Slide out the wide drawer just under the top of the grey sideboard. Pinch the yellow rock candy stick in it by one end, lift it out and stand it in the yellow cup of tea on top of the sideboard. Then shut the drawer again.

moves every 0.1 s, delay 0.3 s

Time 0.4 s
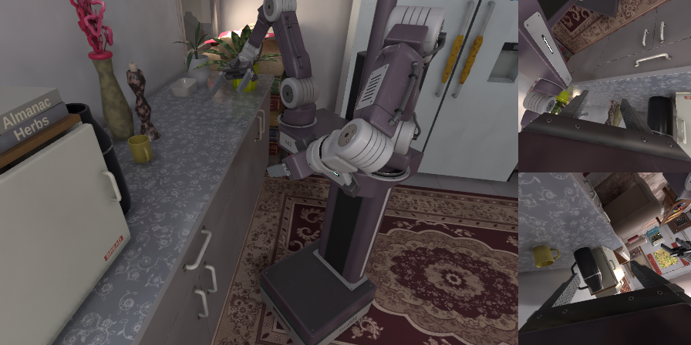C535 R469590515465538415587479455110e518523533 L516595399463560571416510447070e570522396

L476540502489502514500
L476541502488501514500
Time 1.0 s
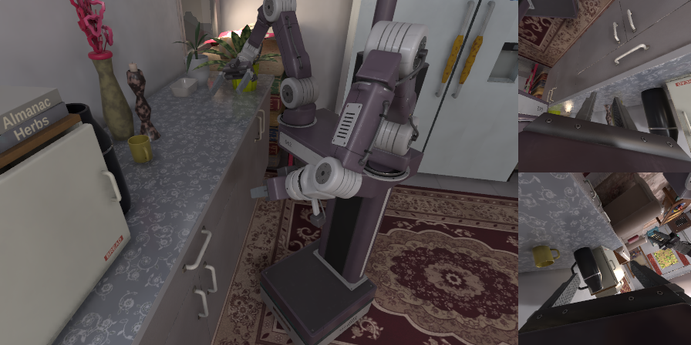C535 R469590515465539415587479455110e518523533 L501618401449561560415476453036e562528391

L478539503487501512500
L478539503486502512500
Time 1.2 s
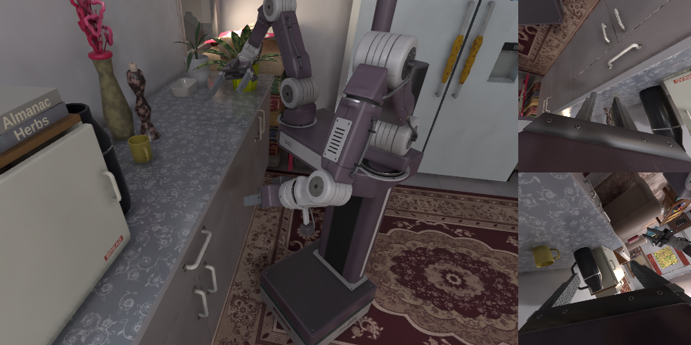C535 R469590515465539415587479455110e518523533 L495629402443561555418461458036e555534388

L479538503486501512500
L479537503486501511500
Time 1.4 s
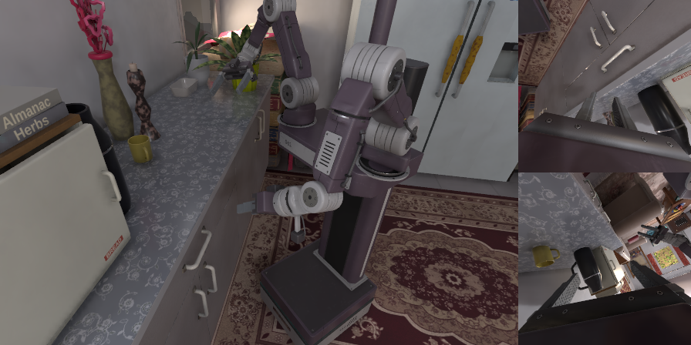C535 R469590515465539415587479455110e518523533 L491635402440561551420453462036e553536387

L480537503486501511500
L480536504485501511500
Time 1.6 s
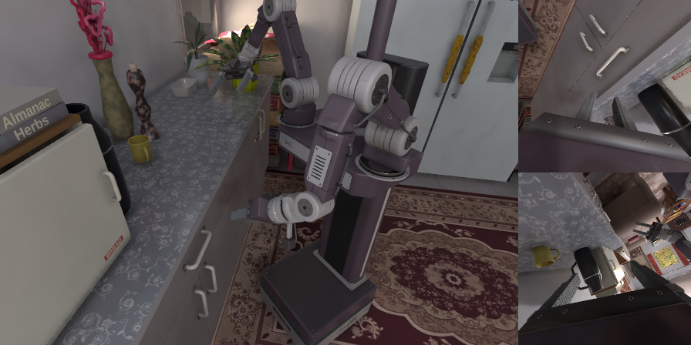C535 R469590515465539415587479455110e518523533 L485645404434560545425441470036e545545385

L481535504485500511500
L481534503485500510500
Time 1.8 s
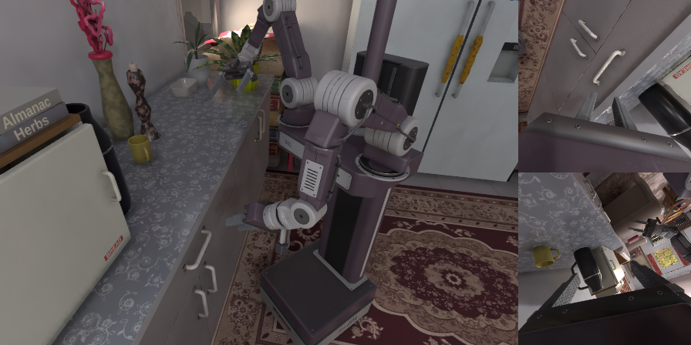C535 R469590515465539415587479455110e518523533 L482651404431560542429435475036e542548385

L482532503485499510500
L483529503485499510500
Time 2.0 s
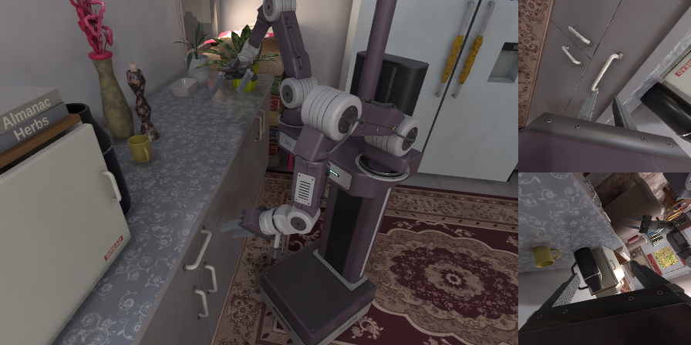C535 R469590515465539415587479455110e518523533 L478659405427558536434427484036e537556386

L486525502486499509500
L489520501488499507500
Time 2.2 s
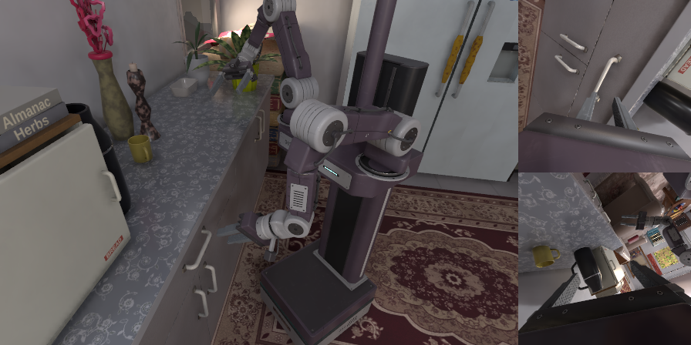C535 R469590515465539415587479455110e518523533 L474666406423556530439421492036e532563387

L492514501491499505500
L495509501494499504500
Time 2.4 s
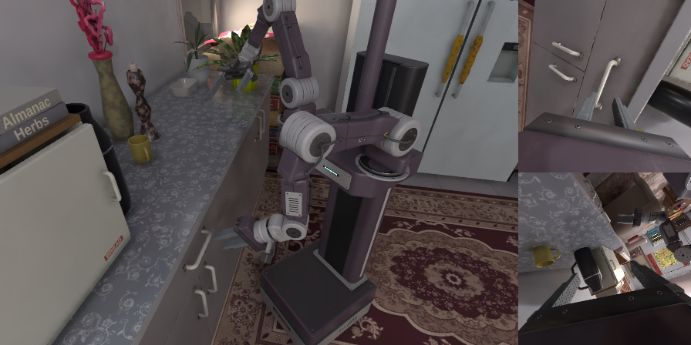C535 R469590515465539415587479455110e518523533 L470672407419554524445417500036e528571390

L497505500
L499502499499500501500
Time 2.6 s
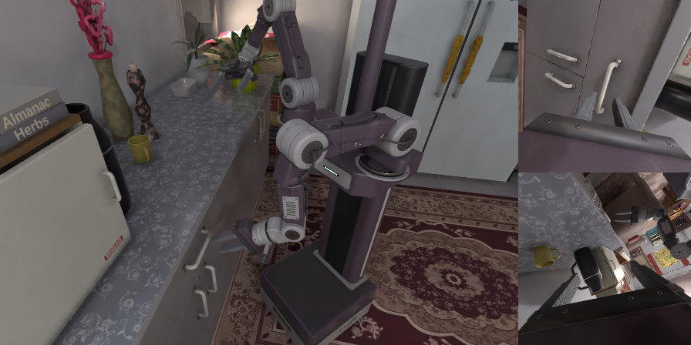C535 R469590515465539415587479455110e518523533 L468676408417552520449415507036e525577393

hold
hold
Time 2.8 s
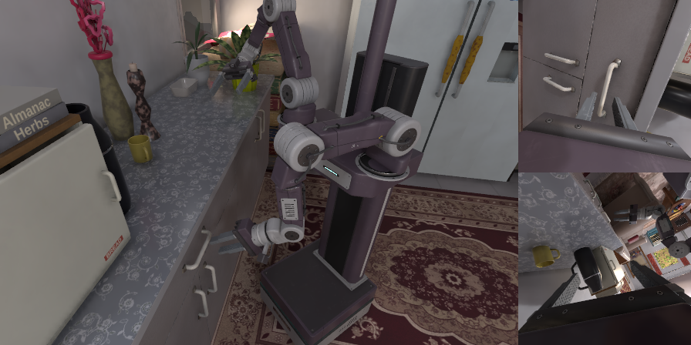C535 R469590515465539415587479455110e518523533 L467677408415550517451414510036e524581395

hold
hold
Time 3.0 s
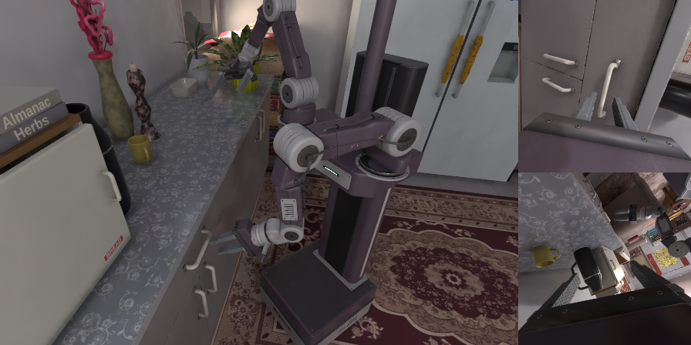C535 R469590515465538415587479455110e518523533 L467677408415550517451414510036e524581395

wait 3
L494505501
L486510503
L481513504
L478514504
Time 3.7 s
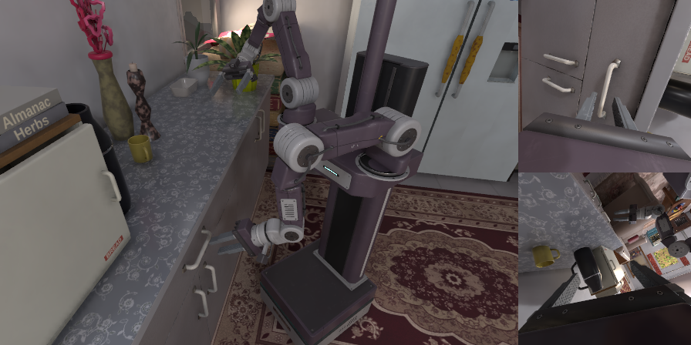C535 R469590515465538415587479455110e518523533 L467677408415550517451414510036e524581395

L480513503
L483511503
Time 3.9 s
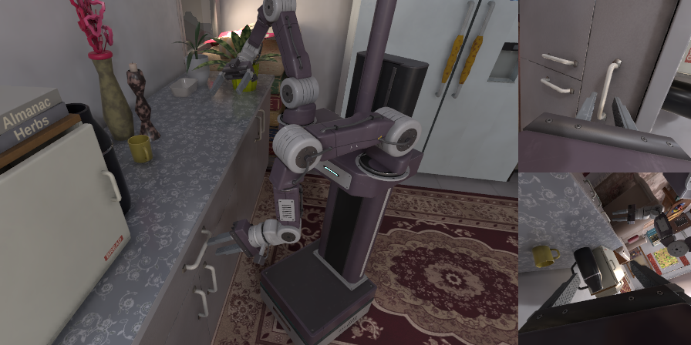C535 R469590515465539415587479455110e518523533 L463680409415550518451413510036e522584398

L489507502
L494505501
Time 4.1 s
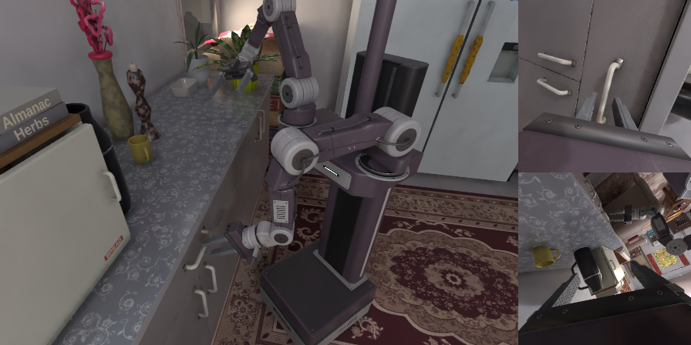C535 R469590515465539415587479455110e518523533 L459682409415550518451413510036e522586399

hold
L500501500
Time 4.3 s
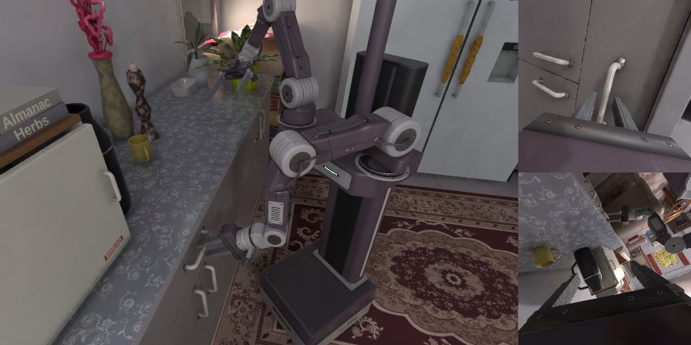C535 R469590515465539415587479455110e518523533 L455684410415550518451413510036e521588401

hold
L500501500500500500464
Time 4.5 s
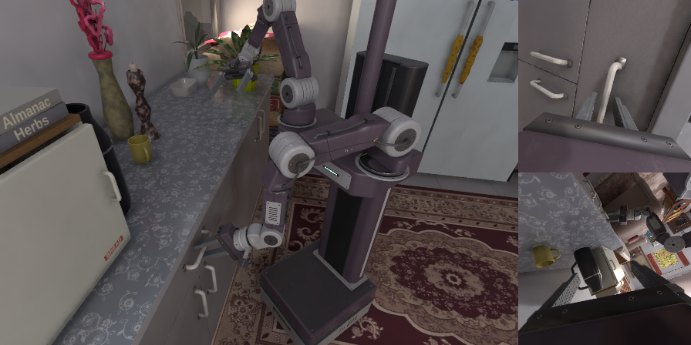C535 R469590515465539415587479455110e518523533 L453685411415550518451413510036e521590402

hold
L501501499
hold
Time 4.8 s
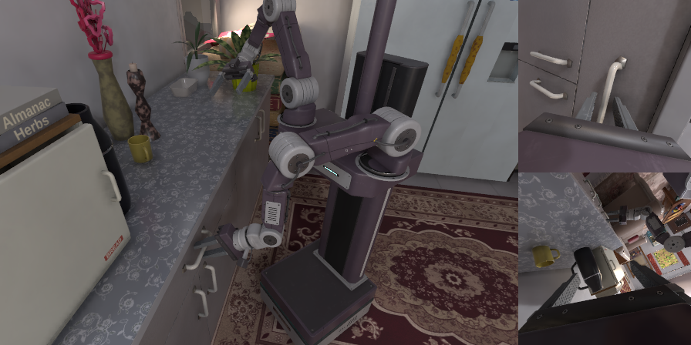C535 R469590515465538415587479455110e518523533 L453685411415550517451414510036e521590402

hold
hold
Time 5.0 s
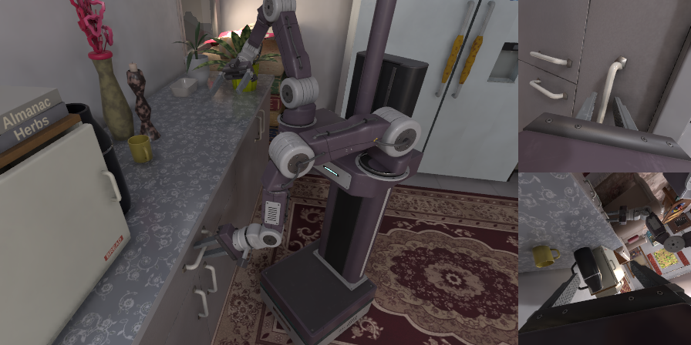C535 R469590515465538415587479455110e518523533 L453685411415550517451414510034e521590402

hold
hold
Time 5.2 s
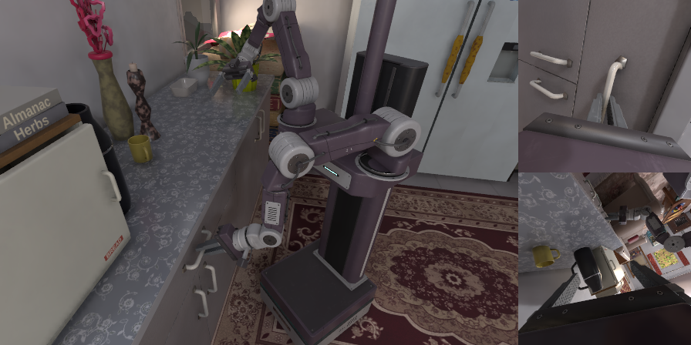C535 R469590515465538415587479455110e518523533 L453685411415550518451414510013e521590402

L509500498
L518500496
L527500494
L538501492
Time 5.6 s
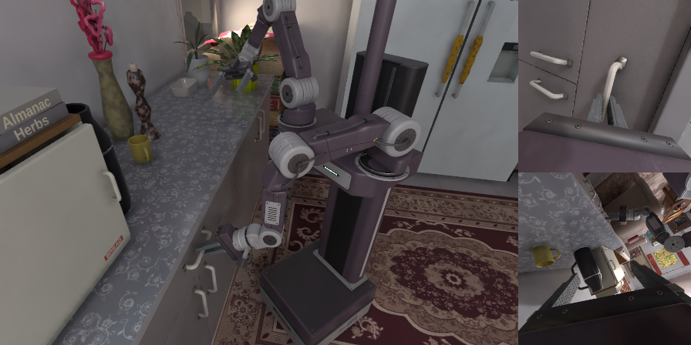C535 R469590515465539415587479455110e518523533 L454685411415550518451414510013e521590402

L544501491
L542501491
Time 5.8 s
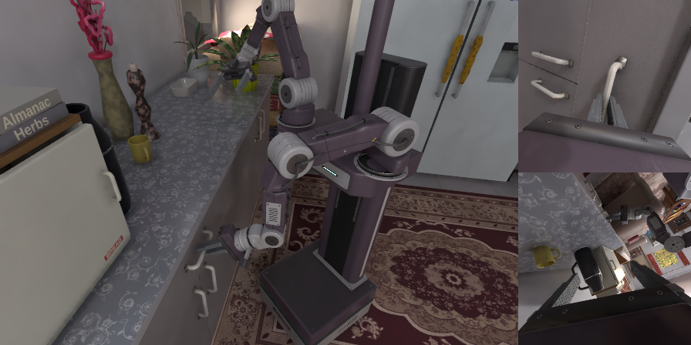C535 R468591515465539415587479455110e518523533 L457685410415550517451413510013e522589400

L541501491
L541501491
